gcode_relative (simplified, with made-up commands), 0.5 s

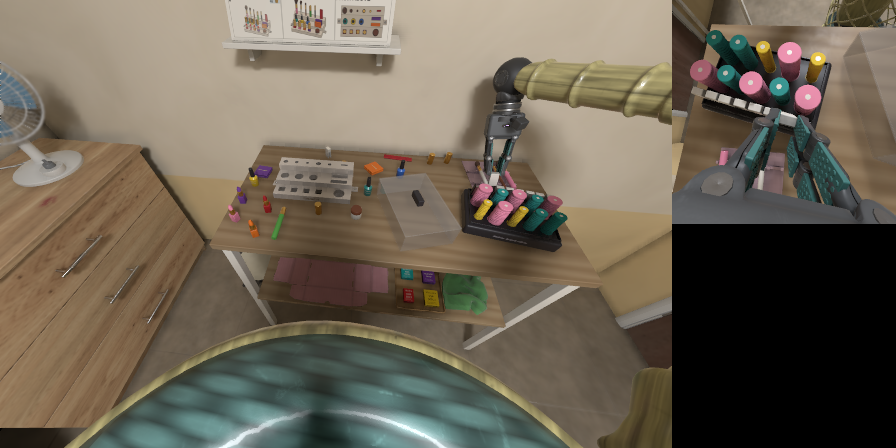R 790 -348 133, -40 -15 -90, 10 97 -20, 21. Camera 126 13 582, 63 11 -77, 18 -98 0

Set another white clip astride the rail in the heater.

G91 G1 X0.0 Y1.6 Z-11.1 A0.5 B0.2 C0.0 S12.2
